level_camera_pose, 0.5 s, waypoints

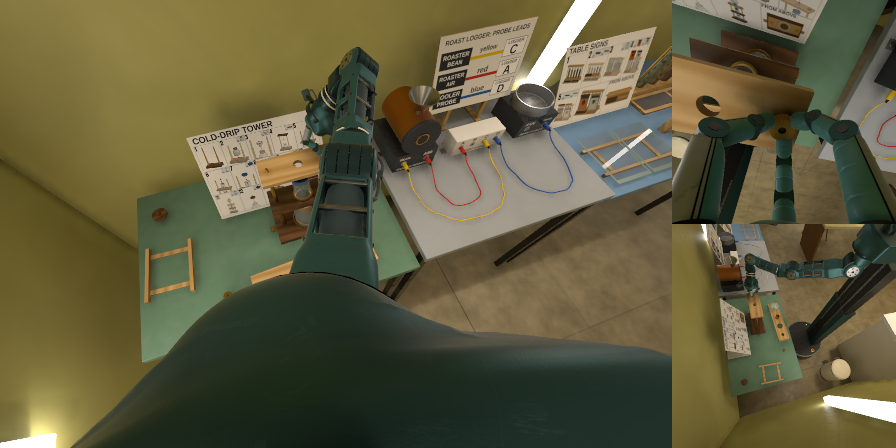R -24 612 552, 0 100 -1, 100 0 6, 20, tips 0 -20 150, 14 8 152, -16 9 152. Base. Camera 1661, 0 88 47, 100 0 0
R494653388500600499600500506020t500500500i500500500m500500500 B500500500

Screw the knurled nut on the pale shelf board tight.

R494652388500600499600500491021t500525484i464479469m538478468
